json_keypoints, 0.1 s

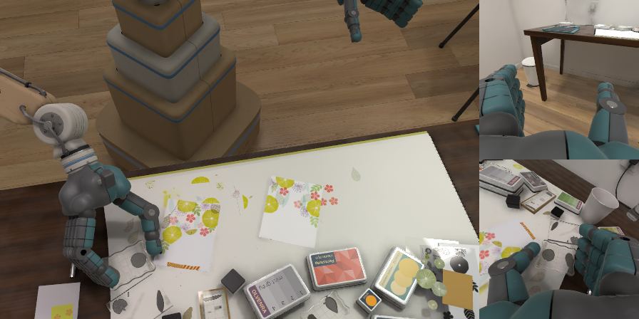R 474 -621 806, 75 -37 -54, -26 -93 26, 77, tips 0 -54 181, 43 49 184, 14 49 184, -14 49 184, -43 49 184. L 558 294 717, 89 -40 -22, -40 -92 3, 156, tips 0 97 180, 43 -93 183, 14 -93 183, -14 -93 183, -43 -93 183. Camera 801 -721 1610, -30 41 -86, 82 58 0
{"right": {"points": [383.4, -576.8, 871.6, 486.7, -575.8, 793.7, 461.3, -665.7, 819.0], "thumb": [0.0, -53.6, 180.6], "index": [42.7, 49.0, 183.7], "middle": [14.2, 49.0, 183.7], "ring": [-14.2, 49.0, 183.7], "little": [-42.7, 49.0, 183.7]}, "left": {"points": [451.5, 341.6, 743.6, 523.0, 213.1, 720.4, 593.7, 374.6, 714.3], "thumb": [0.0, 96.6, 180.2], "index": [42.7, -93.4, 183.4], "middle": [14.2, -93.4, 183.4], "ring": [-14.2, -93.4, 183.4], "little": [-42.7, -93.4, 183.4]}}

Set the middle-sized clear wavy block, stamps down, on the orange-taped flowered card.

{"right": {"points": [383.5, -577.6, 872.5, 485.1, -581.4, 796.1, 463.7, -660.0, 818.1], "thumb": [0.0, -55.6, 180.6], "index": [42.7, 37.0, 183.7], "middle": [14.2, 37.0, 183.7], "ring": [-14.2, 37.0, 183.7], "little": [-42.7, 43.0, 183.7]}, "left": {"points": [451.5, 341.7, 743.3, 523.0, 213.1, 720.3, 593.7, 374.6, 714.1]}}
